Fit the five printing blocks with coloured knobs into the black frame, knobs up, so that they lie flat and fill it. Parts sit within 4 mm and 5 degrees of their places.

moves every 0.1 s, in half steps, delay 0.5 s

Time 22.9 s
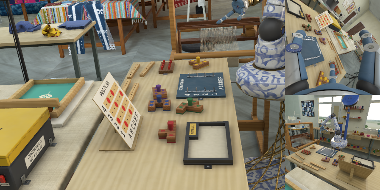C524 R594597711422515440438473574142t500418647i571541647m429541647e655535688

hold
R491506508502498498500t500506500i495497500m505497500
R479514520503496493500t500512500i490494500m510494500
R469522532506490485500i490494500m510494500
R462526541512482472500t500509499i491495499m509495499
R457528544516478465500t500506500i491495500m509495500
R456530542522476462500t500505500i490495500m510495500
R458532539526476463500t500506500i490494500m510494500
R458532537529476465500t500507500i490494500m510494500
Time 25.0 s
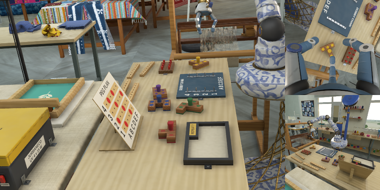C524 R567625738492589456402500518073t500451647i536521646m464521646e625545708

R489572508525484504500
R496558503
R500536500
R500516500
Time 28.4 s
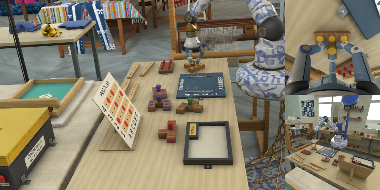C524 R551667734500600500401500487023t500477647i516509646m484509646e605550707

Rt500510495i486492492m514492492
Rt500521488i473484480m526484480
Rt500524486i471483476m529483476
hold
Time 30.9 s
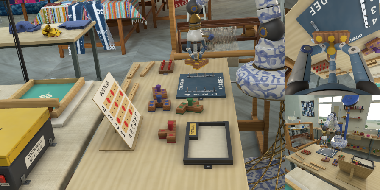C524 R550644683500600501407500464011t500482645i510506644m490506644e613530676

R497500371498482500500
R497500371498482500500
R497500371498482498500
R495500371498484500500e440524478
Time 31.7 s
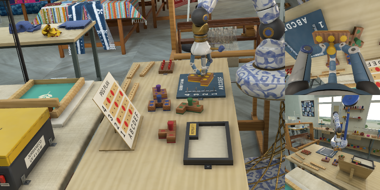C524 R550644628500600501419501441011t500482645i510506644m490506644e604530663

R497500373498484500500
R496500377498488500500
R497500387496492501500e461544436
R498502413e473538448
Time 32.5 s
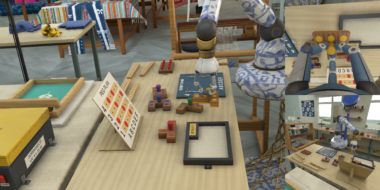C524 R549644573501600501435501424011t500482645i510506644m490506644e580545641

hold
B500501500
B502508500
B504520500
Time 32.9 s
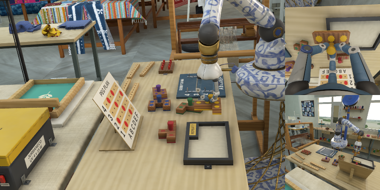C524 R549645562500600501436500423011t500482645i510506644m490506644e576551632

B506532500
B507537500
B507534500
Rt500526484i474479476m526482478 B505524500
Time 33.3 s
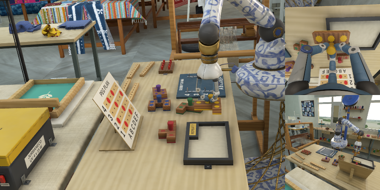C524 R548645562500600500436500423011t500482645i510506644m490506644e576551631

hold
R501498504
hold
hold
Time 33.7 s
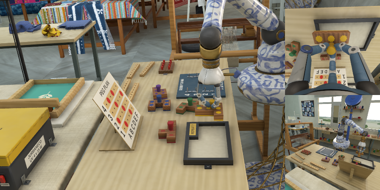C524 R547645546500600500436500423011t500482645i510506644m490506644e575551617

hold
Rt500525485m525482479
hold
hold
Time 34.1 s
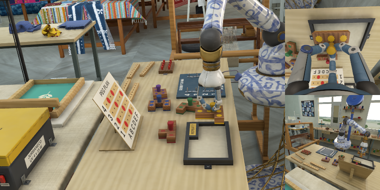C524 R547645545500600500436500423011t500482645i510506644m490506644e574551615

hold
hold
hold
hold
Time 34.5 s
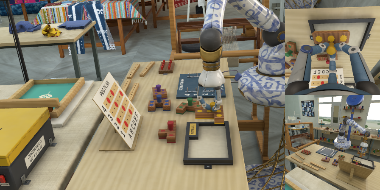C524 R547645544500600500436500423011t500482645i510506644m490506644e574551615

hold
R509516494501500504500
R516534489503500506500
R513540490
R504540497500500502500
R500538500
R500534500
R500530500t500526484m524482480
R500524502
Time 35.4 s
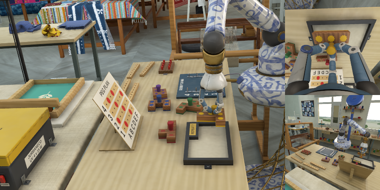C524 R549649543498600501436499423011t500482645i510506644m490506644e575551612

R500520502
R502516500
R502508500
R504502499
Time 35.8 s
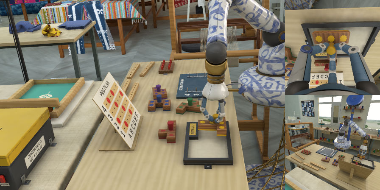C524 R549657543497600502436499423011t500482645i510506644m490506644e573555610

R500506500499500494500
R496512501498500490500
R496514501498500490500
R498512500499500494500
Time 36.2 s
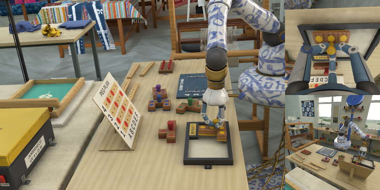C524 R549662543497600502436499423011t500482645i510506644m490506644e572557608

R498508500
hold
hold
Rt500520489i479485484m518486487
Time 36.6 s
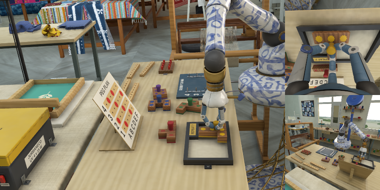C524 R549664543501600501436502423011t500482645i510506644m490506644e569559609

Rt500507497i493494495m507495496
Rt500499500i501500500m499500500
Rt500499500i501500500m499501500
Rt500499500i501501500m499501500
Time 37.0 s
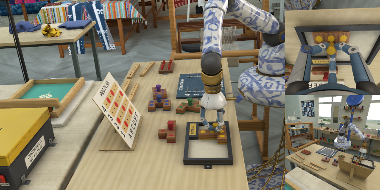C524 R549666543503600501436502423012t500482645i510506645m490506644e568560609

Rt500499500i501501500m499501500
Rt500495500i506503500m494503500
Rt500493501i510505501m490505501
hold
Rt500498500
Rt500501500
hold
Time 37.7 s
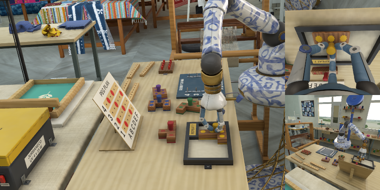C524 R549666543503600501436502423018t500479646i513508645m488507645e568560609

Rm499501501
hold
hold
R500478500t500498500i502501500m498501500
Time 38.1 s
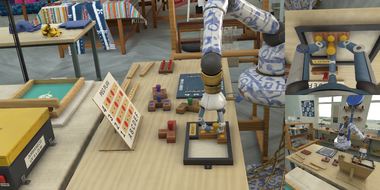C524 R549666543503600501436502423035t500474646i522513646m478512646e568560609

R501456504
R497436519e513470532
R490430540
R481448570
R475474595500498500500
R473492608
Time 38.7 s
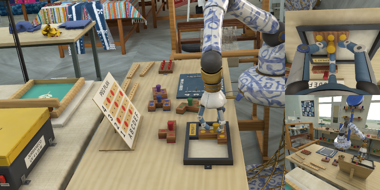C524 R549661543503600500436502423038t500473646i523513646m477513647e570558610

R474498610500498502500
R474498610e519478568
R474498610502498502500e517482566
R472500610
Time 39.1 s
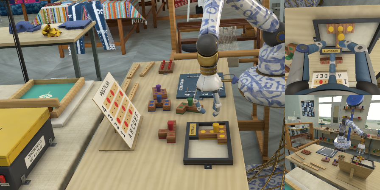C524 R545651557502600500436501423040t500472646i524514646m476514647e574550622

R473504608500498502500
R475508606
R476514597
R482522572502498500500
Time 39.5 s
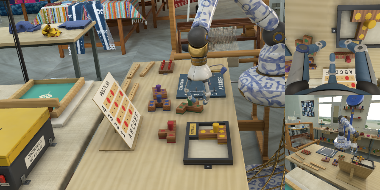C524 R539650581501600500437500422040t500472646i524514646m476514647e578544638

R489526542
R495518519
hold
hold
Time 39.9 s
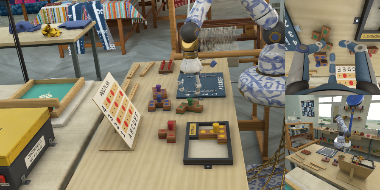C524 R534652603500600499438500422040t500472646i524514646m476514647e582542649

hold
hold
hold
hold
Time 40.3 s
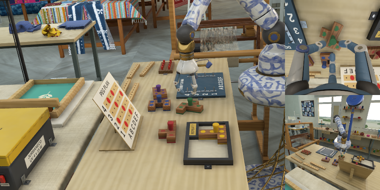C524 R532656609500600500439500421040t500472646i524514646m476514647e581543651

R502514498
R503530495t500502500i498499500m503499500
R502540498498500500500t500504500i496498500m504498500
R502542500e478520504
R502536500t500501500m503498499e480520501
R500528498t500508497i489494495m512493495e486514498
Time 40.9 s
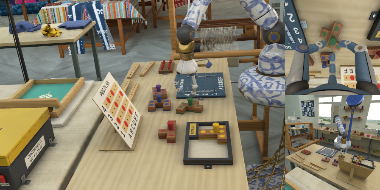C524 R532656609500600500439500421040t500472646i524514646m476514647e581543651

R500514500t500501500i498499500m503498499e491506497
R500504500t500507498i492495497m508495497e498500498
Rt500497502i505503503m494503503
Rt500499501i501501502m498501502
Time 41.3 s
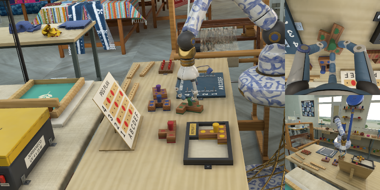C524 R533665608500600499439500421032t500476646i521512646m479512647e576548651

Rt500501502i500500502m496503502
Ri497498501
Rt500504500i496498500
Rt500505500i496498500
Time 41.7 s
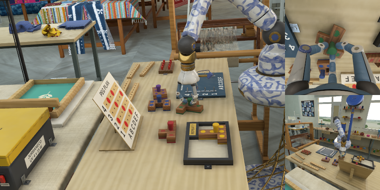C524 R532667608500600499439499421019t500480645i515508644m486508644e575549651

Rt500507497i492495495m509495496
Rt500515492i481489488m520488489
Rt500515492i481488487m520488489
Rt500512493i484491490m517490490
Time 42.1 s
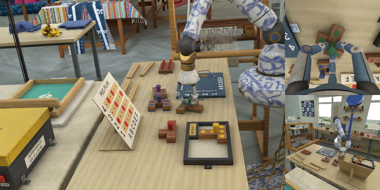C524 R532667608500600499439499421023t500480647i516509647m482510646e575549651

Rt500513493i483491489m518490489
Ri484491490m518490490
hold
hold
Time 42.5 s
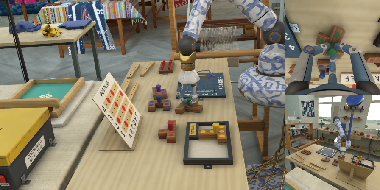C524 R532667608500600499439499421014t500485645i511507645m485509645e575549651

R500474500
R501446496500504500500
R504420477500520500500
R507408454500536500500i483491489m518489489
R511426417500546500500t500515491i481489487m521487486e523476454
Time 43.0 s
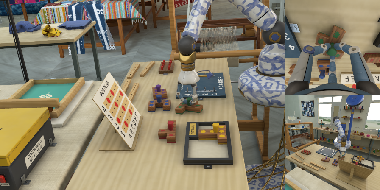C524 R532667608500600499439499421013t500486645i511506645m486509645e575549651

R514456388500554500500t500517490i478488485m523486484e498494438
R515482372500558498500t500518489i477488484m524486483e481508424
R517494368500558500500e478516418
R517500368500558500500
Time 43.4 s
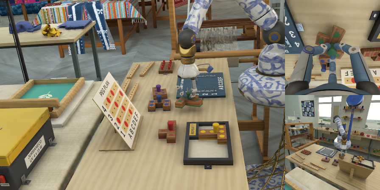C524 R533655605499600499431499428013t500486645i511506645m486509645e583541648

R517500369498560500500m525485482
R517500369498560500500
R517498369498558500500
R517500371498552502500
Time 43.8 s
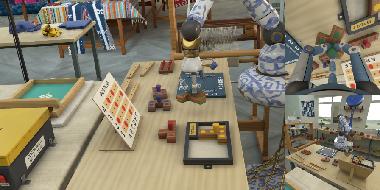C524 R536646581500600500408500460012t500486645i511506645m486508645e581542632

R515504382498544502500e494544418
R511512409498528502500
R507518442
R502512473498502500500
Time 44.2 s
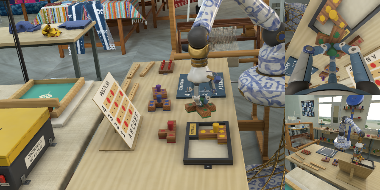C524 R540646552501600500400501503012t500486645i511506645m486508645e578549612

hold
hold
R500500502t500518490m526485481
hold
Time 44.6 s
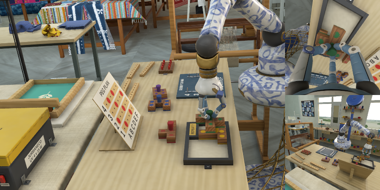C524 R543647531500600500404500529012t500486645i511506645m486508645e577556600

hold
hold
hold
R500520498502498502500
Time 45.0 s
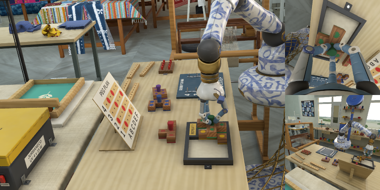C524 R543649528500600500405500530012t500486645i511506645m486508645e576558597

R497540494504498501500
R497544494
R500536500502500500500
R502526502
R500518500
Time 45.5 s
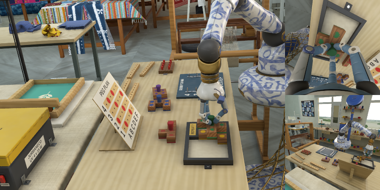C524 R543649528500600500405500530012t500486645i511506645m486509645e576559596

R500514502
R501510506
R501512504
R500514502
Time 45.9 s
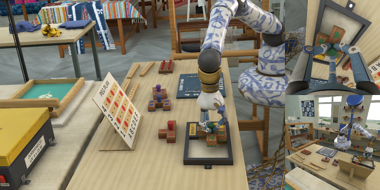C524 R543658527500600502404499529012t500486645i511506645m486509645e575563593

R502516500
R504512499i478488485m526484480
R502510500
R500506500
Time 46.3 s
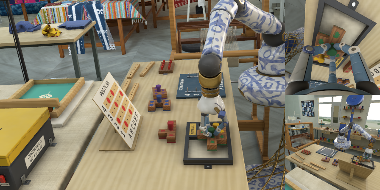C524 R543661527500600502404499529012t500486645i511506645m486509645e574564593

R500502500
hold
hold
R500500502t500509496i488494494m514491492
